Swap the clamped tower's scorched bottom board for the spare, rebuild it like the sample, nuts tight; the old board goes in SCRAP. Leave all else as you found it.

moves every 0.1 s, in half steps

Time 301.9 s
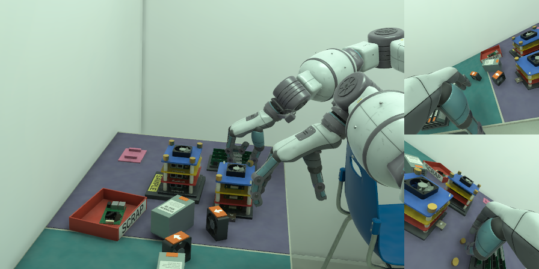C521 R537660609495600500401495511012t521535653i523581655m509554593e656581677 L554630500500600500599500515119t522514652i530370654m506370654e600586391

R500524500
R500512500
R500502500
hold
hold
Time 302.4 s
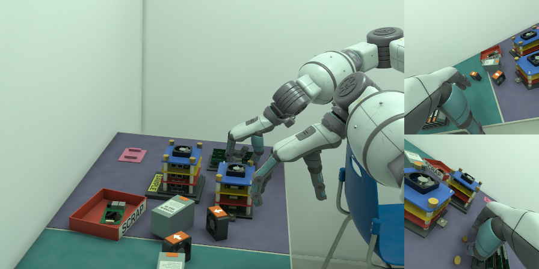C521 R538662609495600500401495511012t521535653i523581655m509554593e655581676 L554630500500600500599500515119t522514652i530370654m506370654e600586391

hold
hold
hold
R499498498
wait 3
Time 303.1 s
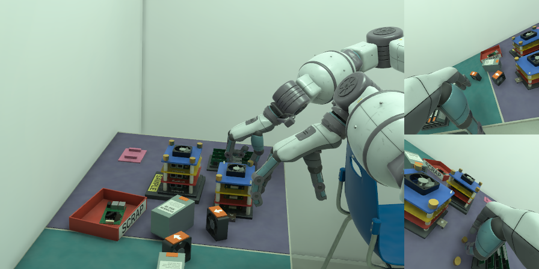C521 R537662608495600501401495512012t521535653i523581655m509554593e655581676 L554630500500600500599500515119t522514652i530370654m506370654e600586391

R499506496
R497512491
R495518490
R496522493
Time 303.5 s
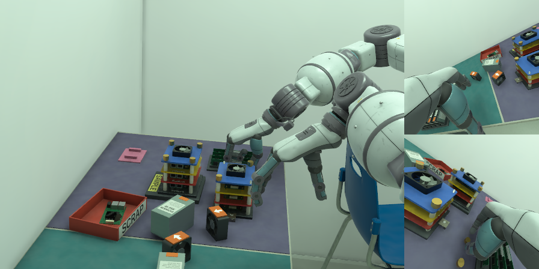C521 R536665607495600501401495512012t521535653i523581655m509554593e652580676 L554630500500600500599500515119t522514652i530370654m506370654e600586391

R499520496
R500512500
R499504502
R500502500
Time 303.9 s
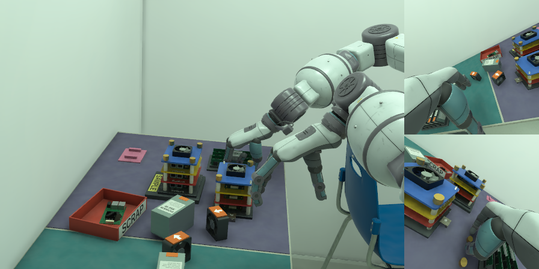C521 R536667607495600500401495511012t521535653i523581655m509554593e651579675 L554630500500600500599500515119t522514652i530370654m506370654e600586391

hold
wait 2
Rt501504500i500496500
hold
hold
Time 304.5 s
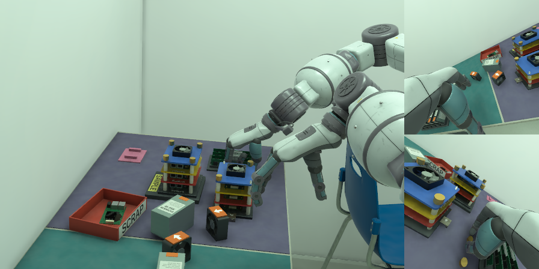C521 R536667606495600500401495511007t521538653i523578655m509554593e651579675 L554630500500600500599500515119t522514652i530370654m506370654e600586391

Rt500503500i500496500
Rt500502501
Rt500502500i501496500
Rt500503500i501496500
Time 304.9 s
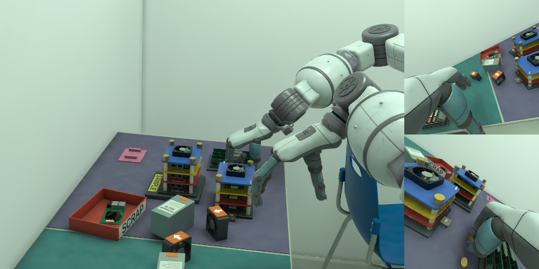C521 R536667606495600500401495511003t522540653i524574655m509554593e651579675 L554630500500600500599500515119t522514652i530370654m506370654e600586391

Rt500505500i500498500
Rt500503499i500498499
Rt500506498i500495498m500500497
Ri501493498m500499496
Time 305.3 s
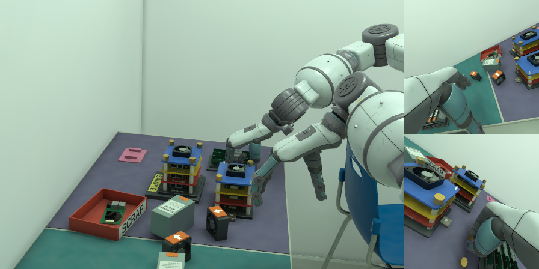C521 R536667606495600500401495511002t521542653i524574655m509554591e651579675 L554630500500600500599500515119t522514652i530370654m506370654e600586391

R500498500t501506498
R500488500m500500496
R500474500m500500496
R500454500t501506499m500500496
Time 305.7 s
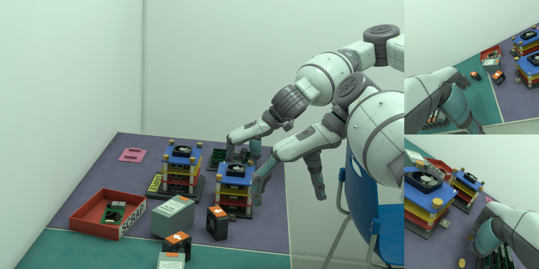C521 R536664607495600500401495512001t521542653i524573655m509553586e652579675 L554630500500600500599500515119t522514652i530370654m506370654e600586391

R500438500m500500496
R498424499
R499416498m500500496
R493420488
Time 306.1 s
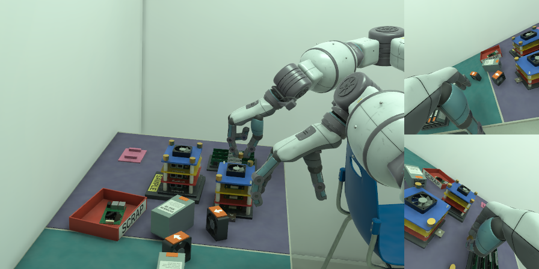C521 R536647606494600500401494512001t521542653i524573655m509554581e655580677 L554630500500600500599500515119t522514652i530370654m506370654e600586391

R487434475
R474450455m500502498e450464485
R465464435
R460480425
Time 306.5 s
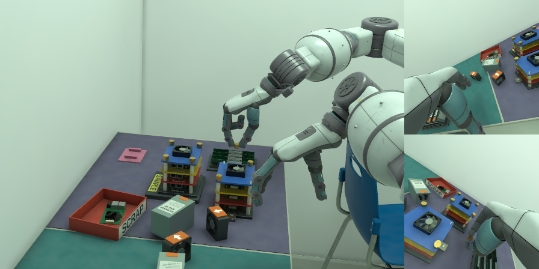C521 R531637595495600500401495511002t521542653i524573655m509555579e646573673 L554630500500600500599500515119t522514652i530370654m506370654e600586391

R459490427
R465500435
R472504446
R481510465
